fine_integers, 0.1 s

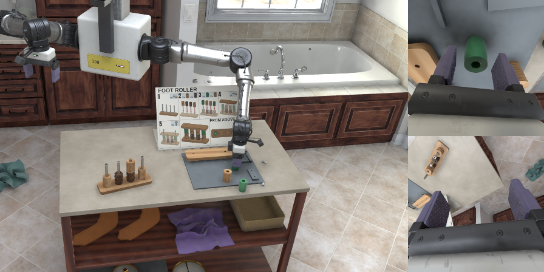R 590 -49 510, 0 0 -100, 0 -100 0, 94. L 248 674 60, 0 0 -100, 98 18 0, 57. Base. Camera 1970 786 1281, -83 -13 -54, -21 97 9
59001,-4860,50959,31414,-3,7,9400,24798,67429,6001,20100,24134,25,5724,0,0,0

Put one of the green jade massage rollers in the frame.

58973,-4867,50967,31416,-4,5,9400,24779,67429,5986,20101,24137,53,2681,8,-9,1
